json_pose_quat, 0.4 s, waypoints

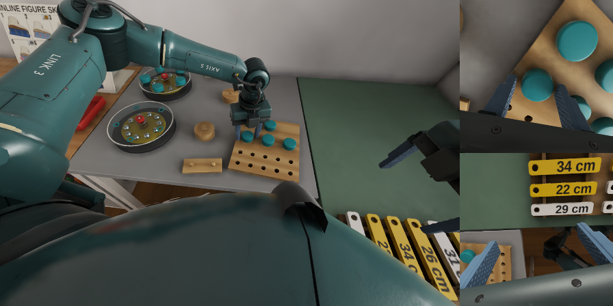R 303 -238 184, 0 1 -100, -93 -36 -1, 106. L 483 80 33, -1 0 -100, 46 -89 0, 54. Base. Head 17 54. Camera 99 22 465, 56 17 -81, 30 -96 0
{"right": {"position": [0.303, -0.238, 0.184], "rotation": [0.006, -0.825, 0.565, 0.002], "gripper": 0.106}, "left": {"position": [0.483, 0.080, 0.033], "rotation": [0.001, 0.971, 0.238, -0.004], "gripper": 0.054}, "base": [0.000, 0.000, 0.000], "head": [0.301, 0.949]}

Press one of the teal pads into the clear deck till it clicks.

{"right": {"rotation": [0.005, -0.824, 0.566, -0.001]}, "left": {"gripper": 0.015}, "head": [0.300, 0.949]}
